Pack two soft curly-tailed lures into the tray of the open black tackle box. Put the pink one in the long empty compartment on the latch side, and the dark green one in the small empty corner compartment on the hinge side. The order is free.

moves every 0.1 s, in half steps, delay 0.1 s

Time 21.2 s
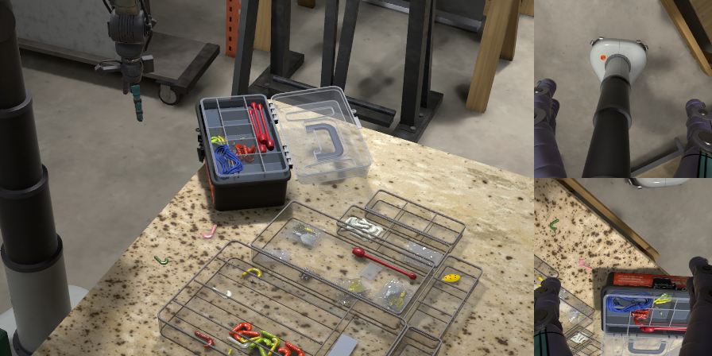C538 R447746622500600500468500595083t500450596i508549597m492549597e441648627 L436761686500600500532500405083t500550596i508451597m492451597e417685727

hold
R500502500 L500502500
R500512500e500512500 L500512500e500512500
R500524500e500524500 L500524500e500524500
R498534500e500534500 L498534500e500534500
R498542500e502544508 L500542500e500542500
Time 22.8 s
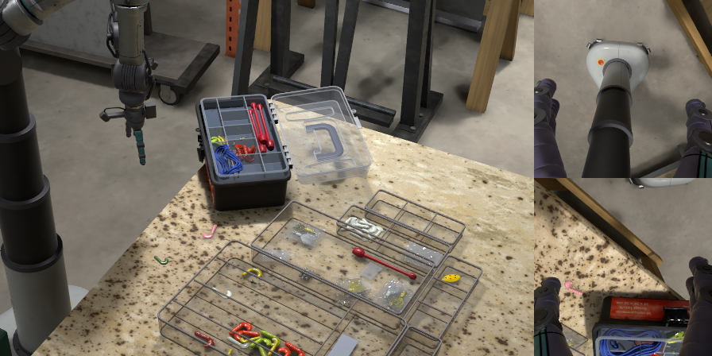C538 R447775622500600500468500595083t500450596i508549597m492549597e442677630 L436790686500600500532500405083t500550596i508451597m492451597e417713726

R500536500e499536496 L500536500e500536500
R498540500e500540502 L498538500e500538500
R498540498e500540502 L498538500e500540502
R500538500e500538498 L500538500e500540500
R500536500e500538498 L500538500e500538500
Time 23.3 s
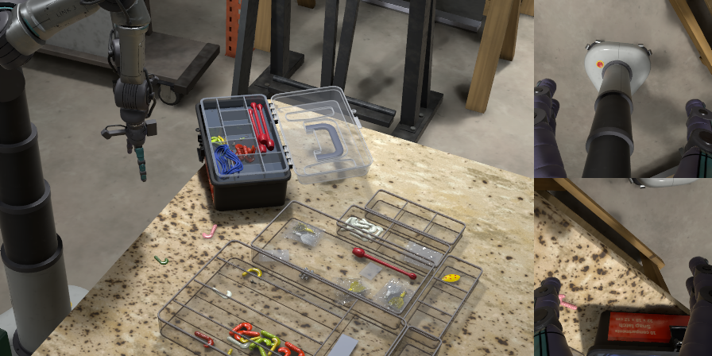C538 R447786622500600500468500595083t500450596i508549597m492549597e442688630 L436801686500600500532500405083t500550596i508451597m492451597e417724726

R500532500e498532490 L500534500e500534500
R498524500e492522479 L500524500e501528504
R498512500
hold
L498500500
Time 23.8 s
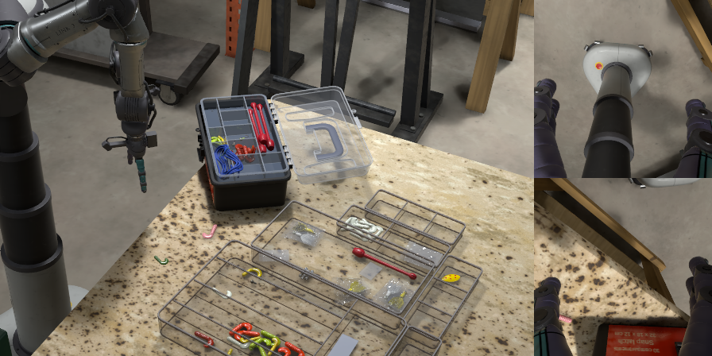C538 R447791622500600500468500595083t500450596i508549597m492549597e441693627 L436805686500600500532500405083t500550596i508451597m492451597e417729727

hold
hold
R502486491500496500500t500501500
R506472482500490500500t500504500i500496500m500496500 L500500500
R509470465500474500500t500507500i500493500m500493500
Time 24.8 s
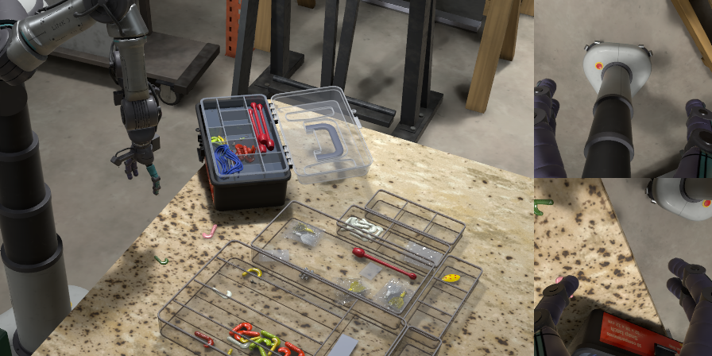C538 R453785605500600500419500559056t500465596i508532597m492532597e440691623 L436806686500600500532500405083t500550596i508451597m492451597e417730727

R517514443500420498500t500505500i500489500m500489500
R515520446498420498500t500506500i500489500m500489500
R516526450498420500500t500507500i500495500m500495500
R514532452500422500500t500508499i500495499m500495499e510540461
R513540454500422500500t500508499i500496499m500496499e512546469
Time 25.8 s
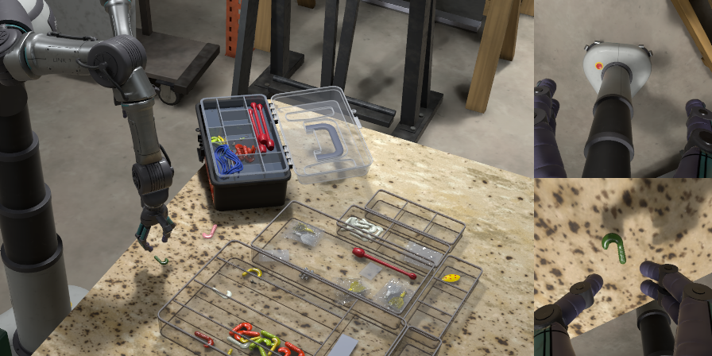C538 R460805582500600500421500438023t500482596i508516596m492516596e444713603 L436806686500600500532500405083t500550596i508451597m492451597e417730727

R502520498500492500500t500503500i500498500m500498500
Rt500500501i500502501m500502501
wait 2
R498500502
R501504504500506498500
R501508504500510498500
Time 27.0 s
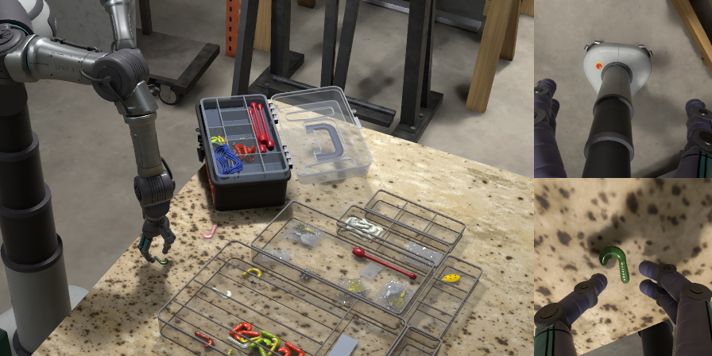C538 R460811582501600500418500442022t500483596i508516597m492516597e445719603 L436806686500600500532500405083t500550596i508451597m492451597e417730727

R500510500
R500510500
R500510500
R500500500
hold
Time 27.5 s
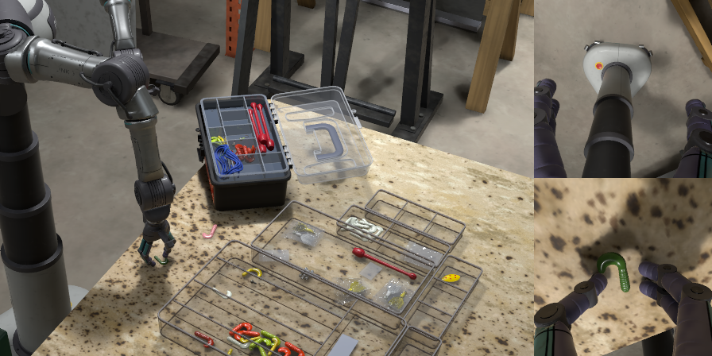C538 R460813582501600500418500442021t500483596i508516597m492516597e445720603 L435806686500600500532500405083t500550596i508451597m492451597e417730727

hold
hold
hold
hold
Rt500507500
Rt500511500i500491500m500491500
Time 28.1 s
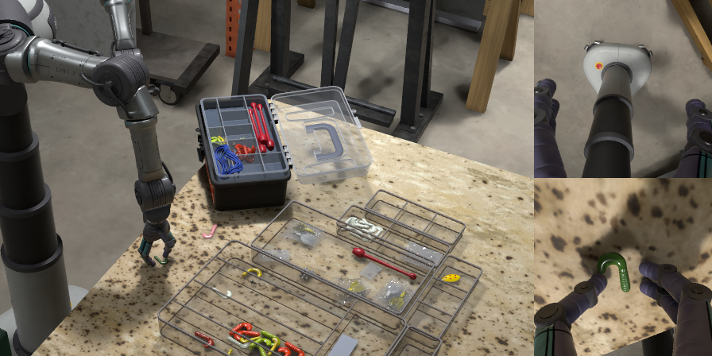C538 R460813582500600500418500442020t500485596i508516597m492516597e445720603 L436806686500600500532500405083t500550596i508451597m492451597e417730727

Rt500509500i500489500m500489500
Ri500490500m500490500
R500500502i500499501m500498501
Ri500504502m500504502
Ri500503502
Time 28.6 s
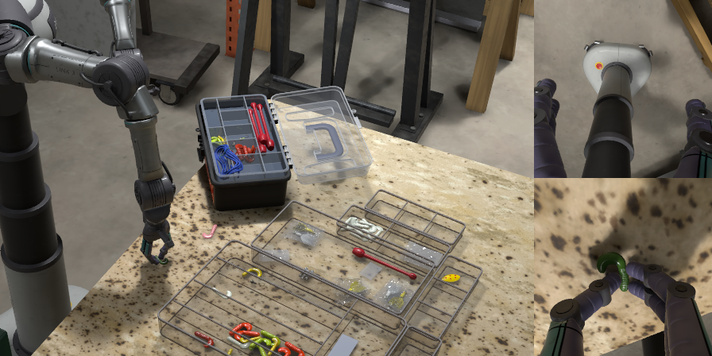C538 R460812582500600500418500442004t500493596i508508598m492508598e445720603 L436806686500600500532500405083t500550596i508451597m492451597e417730727

hold
hold
R500486500500498500500
R502466502500496500500
R508444509500490498500
R516428517501482494500
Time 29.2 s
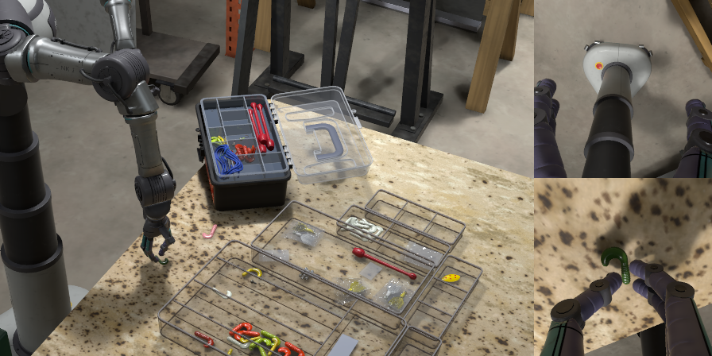C538 R461807583501600500420501440006t500494596i508510599m492512599e445713604 L436806686500600500532500405083t500550596i508451597m492451597e417730727

R523434520501478494500
R515466511501486496500
hold
R500500500500500500500
hold
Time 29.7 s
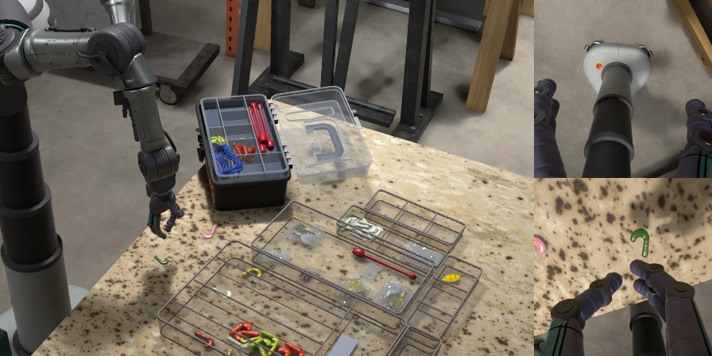C538 R464797586505600501428504431006t500494596i508510599m492512599e444706606 L436806686500600500532500405083t500550596i508451597m492451597e417730727

hold
R493504495500502500500t500498500i500497498m500495498
R488510490500504502500t500495500i500500498m500499498
R485518489500508502500t500492500i500505498m500503498
R485524489498510502500t500491500i500508499m500507499
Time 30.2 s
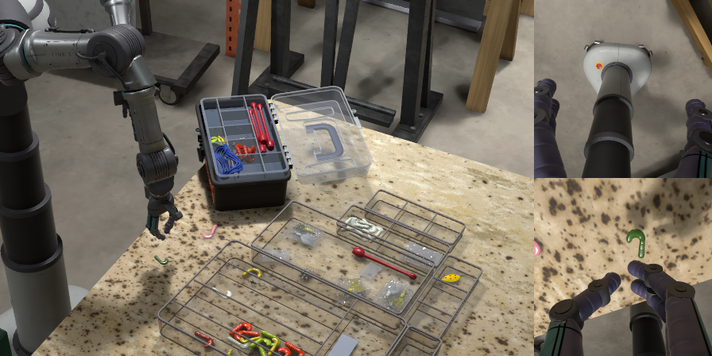C538 R463799585504600501426503433008t500491596i508509598m492510597e444708605 L436806686500600500532500405083t500550596i508451597m492451597e417730727

R488530492499512504500
R491534494501512504500
R495534495501512504500
R497532497498508502500
R498528500498504502500
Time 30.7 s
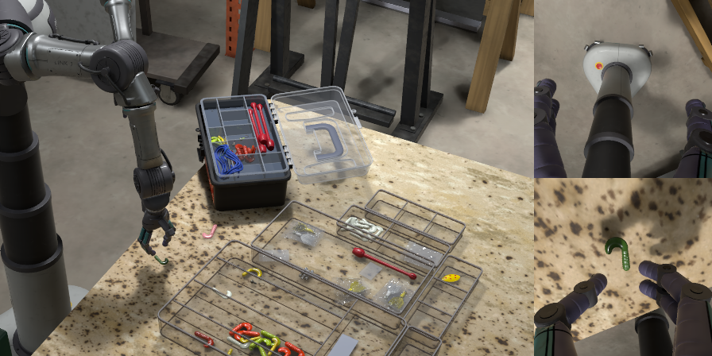C538 R460807583500600500419500441022t500483596i508516597m492516597e445716604 L436806686500600500532500405083t500550596i508451597m492451597e417730727

R498522500500502500500
R500516500
R500512500
hold
R500502500
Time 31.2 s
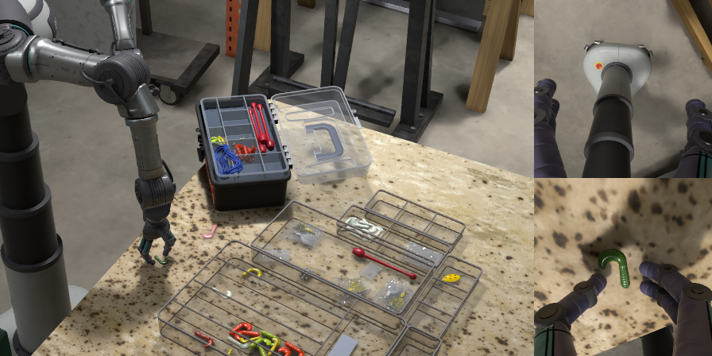C538 R460812582500600500418500442022t500483596i508516597m492516597e445720604 L436806686500600500532500405083t500550596i508451597m492451597e417730727

hold
hold
Rt500506500i500494500m500494500
Rt500511500i500489500m500489500
hold
hold
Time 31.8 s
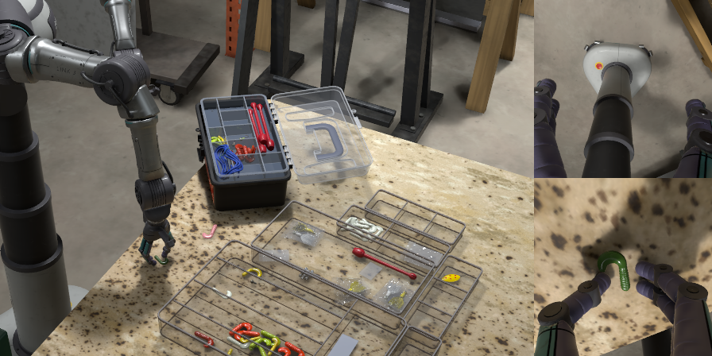C538 R460812582500600500419500442009t500490596i508510597m492510597e445720604 L436806686500600500532500405083t500550596i508451597m492451597e417730727

Ri500495499
Ri500498500
Rt500502499
Rt500503499
Rt500502499
Ri500499499
Rt500501500
hold
R500496500
R500482500t500501499m500498499
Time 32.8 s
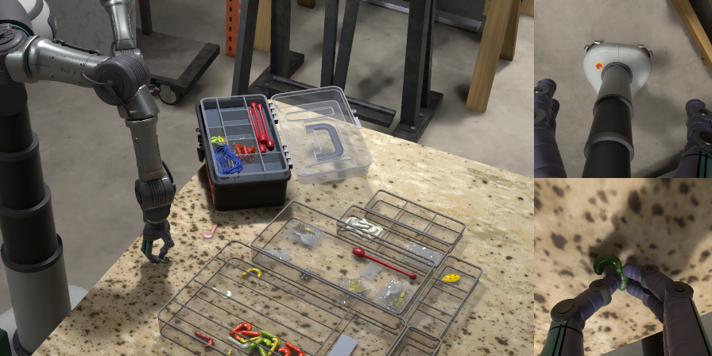C538 R460812583500600500419500442002t500493597i508506597m492507597e445720604 L436806686500600500532500405083t500550596i508451597m492451597e417730727

R503466503500496500500
R508446509502488498500
R518428517501480494500t500501500m500499500
R531416528500470490500
R543412540499462488500
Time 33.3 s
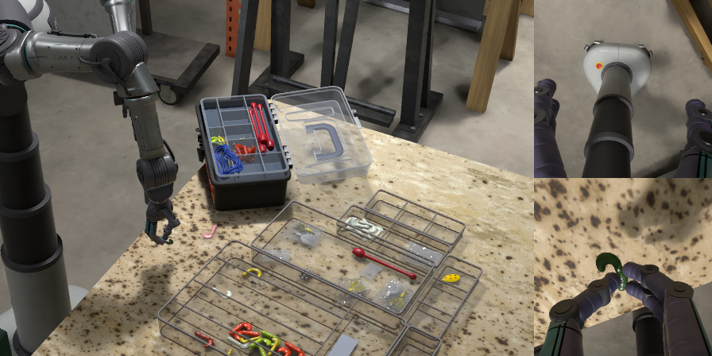C538 R464796586505600501428504431002t500493597i508505597m492506597e444706607 L436806686500600500532500405083t500550596i508451597m492451597e417730727

R556418552501456484500
R563430558500452480500
R569444563497448478500
R573454566493448477500e498482539
R576466568493448475500e504496540
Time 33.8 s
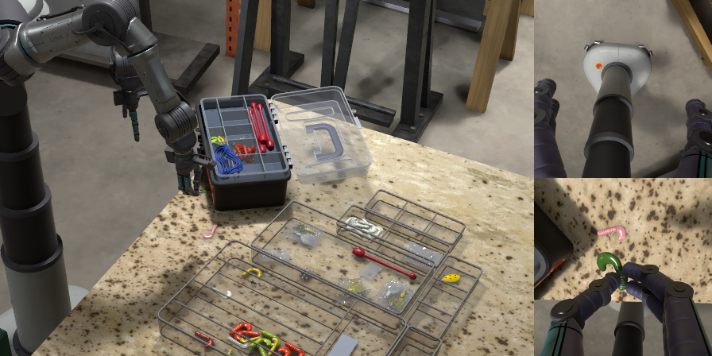C538 R482779602522597504467511406002t500493597i508505597m492506597e441694617 L436806686500600500532500405083t500550596i508451597m492451597e417730727

R578476569491448475500e507506531
R579484571488452474500e511516524
R581492573488454472500e515526523
R581502573488456472500
R579508571488462472500
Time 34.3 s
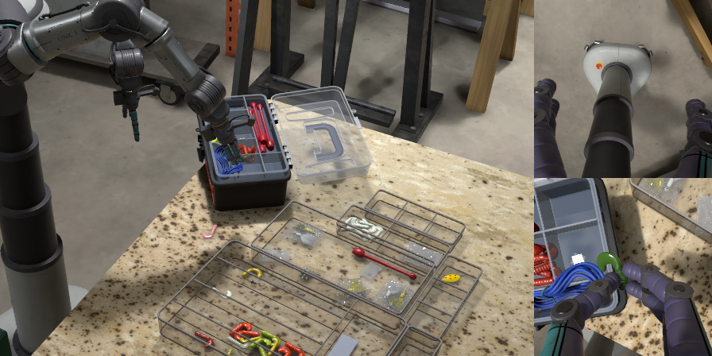C538 R504775622542590509514503401002t500493597i508505597m492506597e445700625 L436806686500600500532500405083t500550596i508451597m492451597e417730727

R571516565488470474500
R558522553492478479500
R540526536495488487500
R523528522498494492500
R510518510
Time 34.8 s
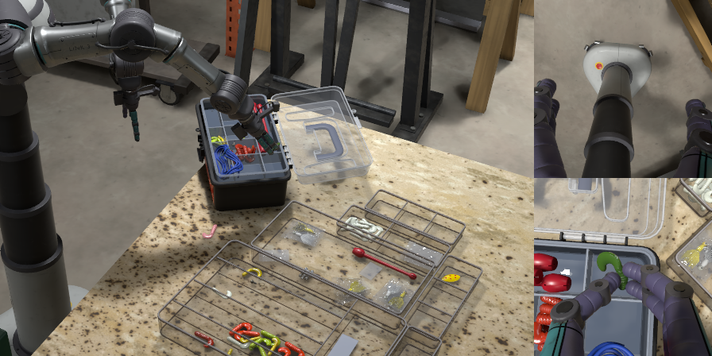C538 R518781635554583512532493405002t500493597i508505597m492506597e448715631 L436806686500600500532500405083t500550596i508451597m492451597e417730727

hold
R498498500500500498500
R498498498
hold
R500502500
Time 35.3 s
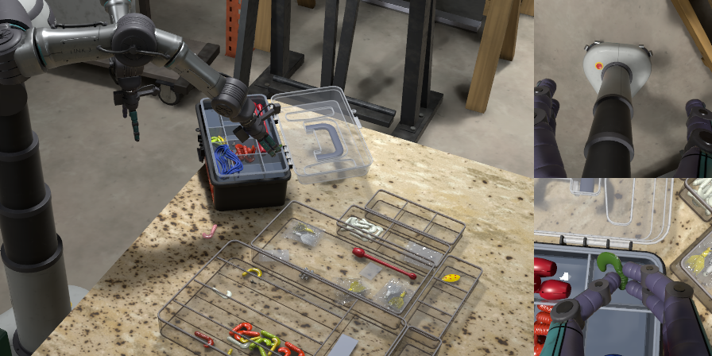C538 R518782635556582512532492406002t500493597i508505597m492506597e448715630 L436806686500600500532500405083t500550596i508451597m492451597e417730727

R498508502
R498516502
R498524500500500502500
R500530500
R500530500
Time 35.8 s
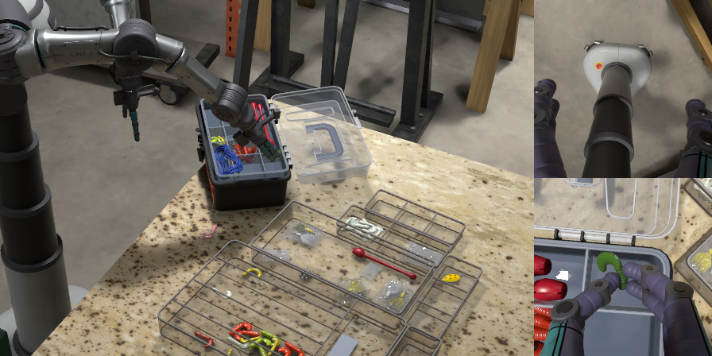C538 R518787635555583512532493406002t500493597i508505597m492506597e449720631 L436806686500600500532500405083t500550596i508451597m492451597e417730727

R498528500
R500522500
R500516500
hold
hold
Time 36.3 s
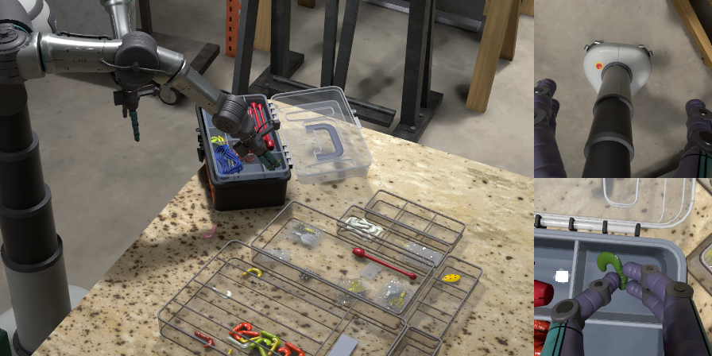C538 R518793636555583512532493406002t500493597i508505597m492506597e449725631 L436806686500600500532500405083t500550596i508451597m492451597e417730727

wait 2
R500494500t500499499i500502500m500501499
R500488500t500495499i500505500m500505499
R498474500t500491499i500508500m500509499
R498460498500500502500t500491500i500509500m500509500
R492444491505508505500
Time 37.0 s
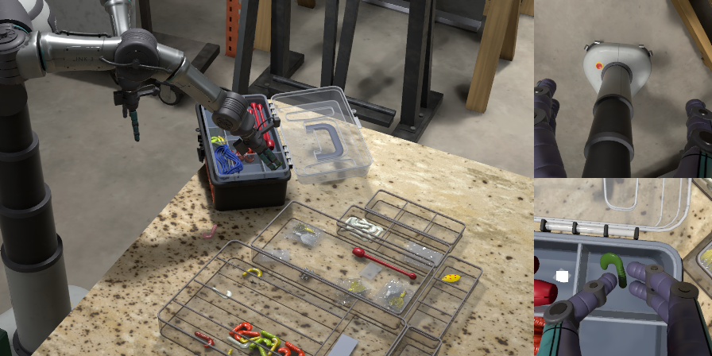C538 R518789636555583512532493406013t500487596i508511597m492512596e449720631 L436806686500600500532500405083t500550596i508451597m492451597e417730727

R483438485511520512500
R469446472517538521500t500499500
R459462460522552528500
R456482456523558530500
R456496456523562530500
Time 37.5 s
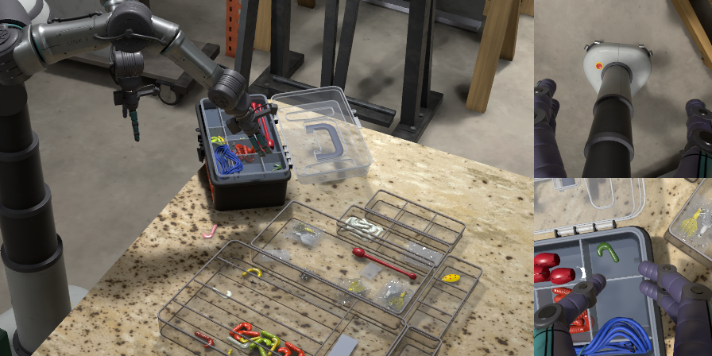C538 R511776628543590509501510400022t500483596i508516597m492516596e446706632 L436806686500600500532500405083t500550596i508451597m492451597e417730727

R459506460521566530500
R459512462518568529500
R462518463516570525500
R463522463513572524500
R464528465511574522500
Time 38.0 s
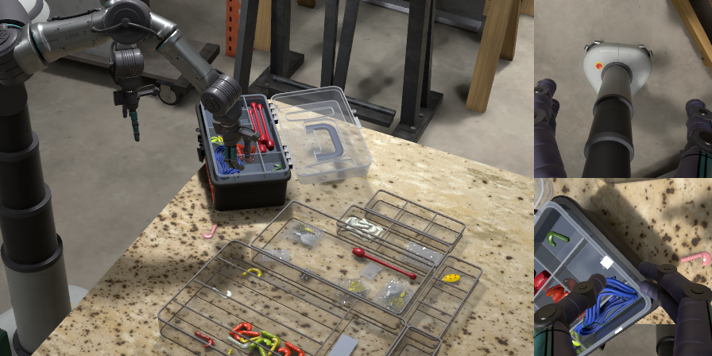C538 R500779617523597505438518423022t500483596i508516597m492516596e447708632 L436806686500600500532500405083t500550596i508451597m492451597e417730727

R465532469508574521500
R467538470507574521500
R469544472504574520500
R474554473501576516500
R477560476499574515500
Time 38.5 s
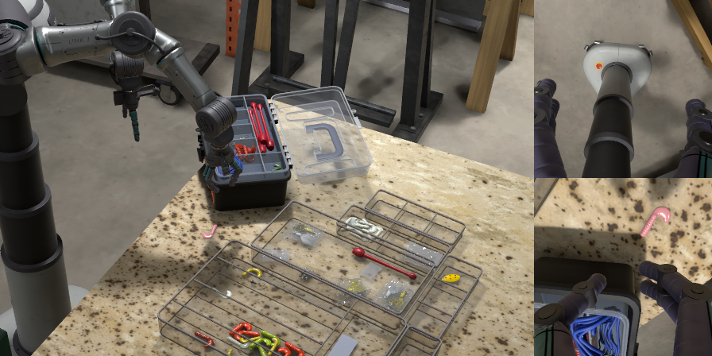C538 R491790609506600501402506483022t500483596i508516597m492516596e449718632 L436806686500600500532500405083t500550596i508451597m492451597e417730727

R485562485500564508500
R491560494501552504500
R495552497500534502500
R498540498500518500500
R500522500
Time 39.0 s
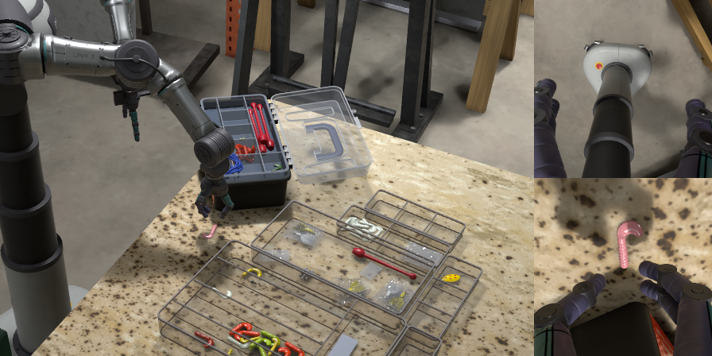C538 R488805606500600500405500530022t500483596i508516597m492516596e449731629 L436806686500600500532500405083t500550596i508451597m492451597e417730727

R500506502500502500500
hold
R500498500
R500500500
R498506500500496500500
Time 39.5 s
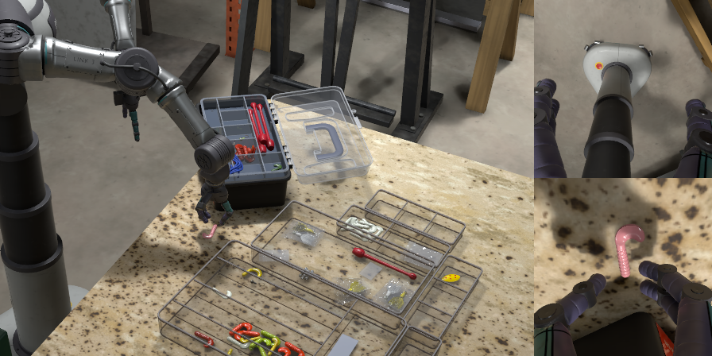C538 R488807606500600500405500532022t500483596i508516597m492516596e448732629 L436806686500600500532500405083t500550596i508451597m492451597e417730727

R498514500500490500500
R498518500500488500500
R498520500500490500500
R500516500
R500512500
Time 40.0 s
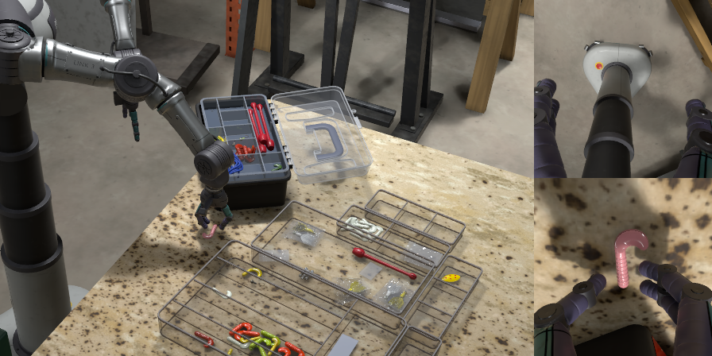C538 R488812606500600500403499524022t500483596i508516597m492516596e448736627 L436806686500600500532500405083t500550596i508451597m492451597e417730727

hold
hold
hold
Rt500510500i500490500m500490500
hold
Ri500492500
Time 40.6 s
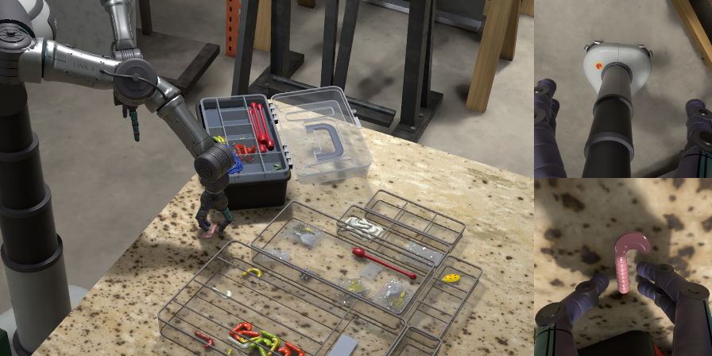C538 R488812606500600500403500524010t500489596i508510597m492510597e448737627 L436806686500600500532500405083t500550596i508451597m492451597e417730727

Rm500496500
hold
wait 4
R500482500
R500460500500498500500
R498436500500494500500
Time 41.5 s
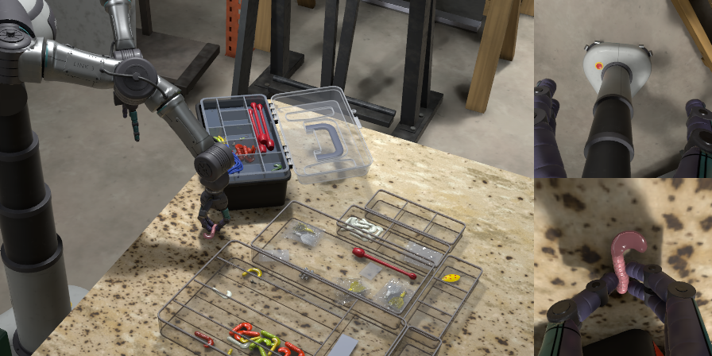C538 R488810606500600500403500524005t500491596i508507597m492508597e448733628 L436806686500600500532500405083t500550596i508451597m492451597e417730727

R498416500500490500500
R499396504500486500500
R499386513500482500500e491408524
R498390537500478500500e481412537
R496406566500476500500e472428553
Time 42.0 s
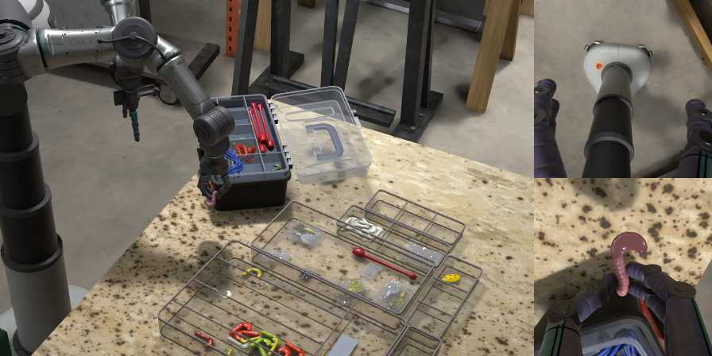C538 R488784608500600500401500512005t500491596i508507597m492507597e447711636 L436806686500600500532500405083t500550596i508451597m492451597e417730727

R495430593500474500500e469448564
R495454610500474500500
R494476618500474500500
R494492624500474500500e469494558
R494504624500474500500e474496540
